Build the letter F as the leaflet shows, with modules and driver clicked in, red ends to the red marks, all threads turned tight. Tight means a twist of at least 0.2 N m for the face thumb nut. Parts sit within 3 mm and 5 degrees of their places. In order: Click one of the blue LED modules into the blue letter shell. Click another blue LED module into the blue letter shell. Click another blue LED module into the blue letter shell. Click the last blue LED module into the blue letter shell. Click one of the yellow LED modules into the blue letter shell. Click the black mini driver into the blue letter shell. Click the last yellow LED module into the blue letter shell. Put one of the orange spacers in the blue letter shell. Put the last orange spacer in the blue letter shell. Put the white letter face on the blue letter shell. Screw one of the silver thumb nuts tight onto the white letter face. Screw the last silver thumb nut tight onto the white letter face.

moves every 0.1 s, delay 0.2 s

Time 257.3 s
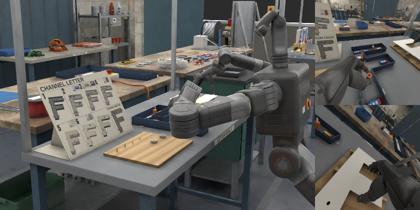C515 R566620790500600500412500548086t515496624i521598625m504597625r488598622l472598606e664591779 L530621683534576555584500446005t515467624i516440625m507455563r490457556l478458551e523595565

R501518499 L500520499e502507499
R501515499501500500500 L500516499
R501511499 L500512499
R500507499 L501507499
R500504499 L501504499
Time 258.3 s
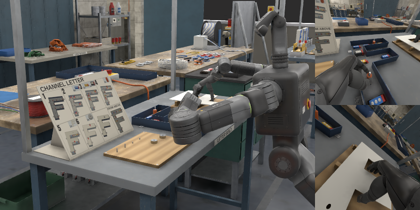C515 R566631790500600500413500549086t515496624i521598625m504597625r488598622l472598606e666594778 L530633683534576555584500446005t515467624i516440625m507455563r490457556l478458551e524600565

hold
hold
R500498498
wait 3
Rt500506500i500495500m500495500r500495500l500499501 Lt500494498i501505498
Lt499500500i500501500
Rt500506500i500495500m500495500r500495500l501497501 Lt500501500i500499500
Rt500505500i500495500m500495500r500495500l501495502 Lt500502500i500499500
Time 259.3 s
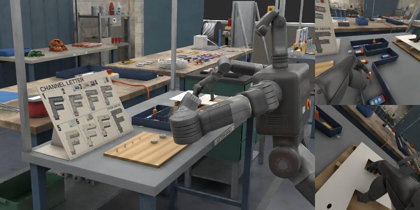C515 R566631790500600500413500549078t515501624i521593625m504593625r488594622l472597606e666594778 L530633683534576555584500446006t515468624i516439625m507455563r490457556l478458551e524600565

Rt500506500i500495500m500495500r500495500l500494502 Lt500502500i500498500
Rt500501500i500495500m500495500r500495500l499494501 Lt500503500i499497500
Rt500501500i500499500m500499500r500494500 Lm500500501
Rt500509500i500497500m500499500r500499500 Lt500501500i500498500m500499503r500501502l500501504
Rt500517500i500494500m500498500r500499500 Lm500501507r500502506l500501503
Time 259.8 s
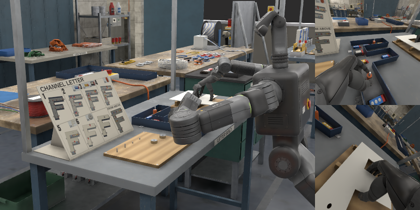C515 R566631790500600500413500549070t515503624i521588625m504588625r488587622l473584611e666594778 L530633683534576555584500446012t515472625i515436626m507455563r490457556l478458551e524600565

Rt501521499i500491500m500496499 Lm500501504r500501504l501502506
Rt501519499m500495499 L501494499m500501506r500501506l501501504
Rt500519499i500490500m500494499l499502498 L501486499m500501505r500501505l500500503
R501497499 L499473497r500502503l500500502
R501495499 L497460494r500500502
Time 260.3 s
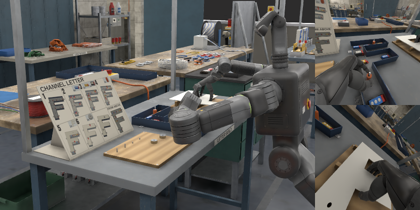C515 R566631790500600500413500549067t516506624i521588625m504589625r488588622l473583611e666594778 L530632683534576555584500446012t515472625i515434626m507456571r490459563l478461557e524600565

R501492499m500494500 L492457486499498501500m499500501r500500501
R500488499 L484463474499497501500l501500501
R500483498 L478474464499496500500
R499478496 L473481458499495500500
R494478486 L472485457498495501500
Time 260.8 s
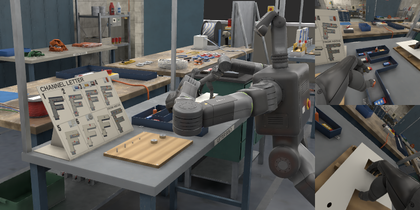C515 R566628790500600500413500549067t515506624i521588625m504588625r488588622l472585609e665593779 L524613673531578555587500450011t515472625i515434626m506457574r490460566l479461559e527589556

R485481472e478500503 L471486456498495501500
R478487460e471502504 L472486457498496501500
R475493455e466504503 L472486457499495501500
R474498453 L472487457498495501500
R475498453 L472486457498495501500
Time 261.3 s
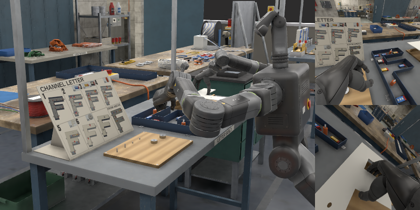C515 R558620775500600500413500549067t515506624i521588625m504588625r488588622l472585609e654594780 L509606651525580555591500458011t515472625i515434626m506457574r490460566l479461560e541585540

R475498453500500500500 L474486459498495501500
R475499453 L476487462499496501500
R475499453 L480490469499497500500
R475498454 L485492477499497500500
R475498454e453500484 L491495486
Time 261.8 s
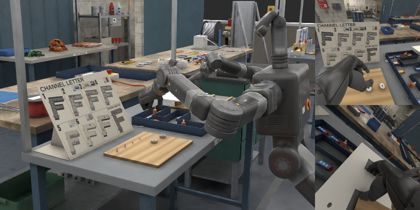C515 R544620751500600500413500549067t515506624i521588625m504588625r488588622l472585609e631597777 L495600631520581555594500465011t515472625i515434626m506457574r490460566l479461560e550583532

R475499454e454498482 L497497494499499501500
R476498454
R476499454
R476498455
R476499454
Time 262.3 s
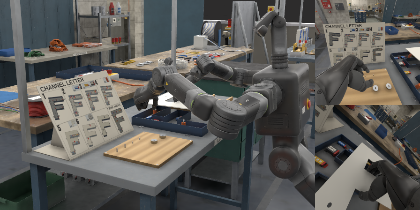C515 R532620729500600500413500549067t515506624i521588625m504588625r488588622l472585609e611597770 L493599627519582554594500467011t515472625i515434626m506457574r490460566l479461560e552583532

R478500459 L502498500
R482504466e473497475
R488508477
R495509489
R499508496
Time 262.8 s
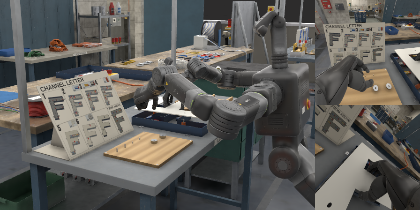C515 R520622707500600500413500549067t515506624i521588625m504588625r488588622l472585609e590597754 L493599627519582554594500467011t515472625i515434626m506457574r490460566l479461560e552582532

hold
R501500500
hold
hold
hold
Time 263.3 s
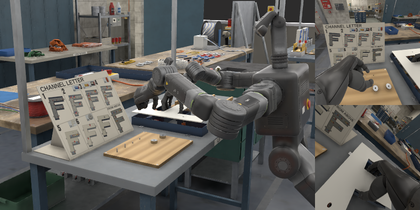C515 R519625706500600500413500549067t515506624i521588625m504588625r488588622l472585609e590598753 L493599627519582554594500467011t515472625i515434626m506457574r490460566l479461560e552582532

hold
R502498501 L502498501
R502498502 L502498502
R502498502
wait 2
R502499501500499501500
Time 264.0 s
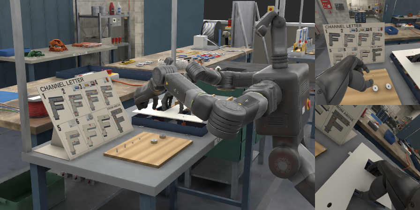C515 R520625706500600500413500549067t515506624i521588625m504588625r488588622l472585609e590599753 L493599628519582554594500467011t515472625i515434626m506457574r490460566l479461560e551582532

R502500501499499502500
R502502501
R502503501
R501504500
R501505500
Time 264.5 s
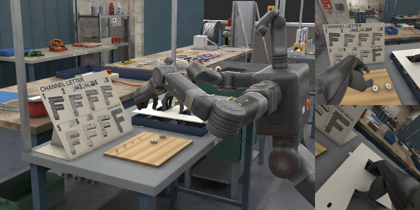C515 R520626706499600499413499548067t515506624i521588625m504588625r488588622l472585609e592600754 L493599628519582554594500467011t515472625i515434626m506457574r490460566l479461560e551582532

hold
hold
hold
R501501500
R501505500500499501500
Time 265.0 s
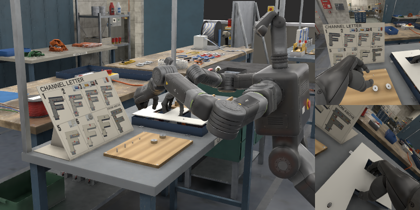C515 R520628706499600499412499548067t515506624i521588625m504588625r488588622l472585609e592601754 L493599628519582554594500467011t515472625i515434626m506457574r490460566l479461560e551582532

R501506501 L502499501
R502504501
R502502501
hold
R501502500
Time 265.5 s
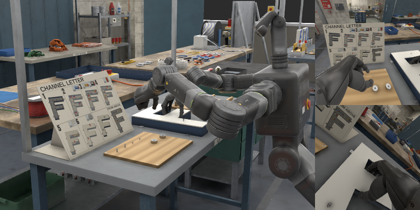C515 R520630706498600499412499548067t515506624i521588625m504588625r488588622l472585609e593602755 L493599628519582554594500467011t515472625i515434626m506457574r490460566l479461560e551582532

hold
hold
hold
Lt500504501i500494501m500500505
Lt500516502i501481502m499497521
Lt500530501i504470501m499476542
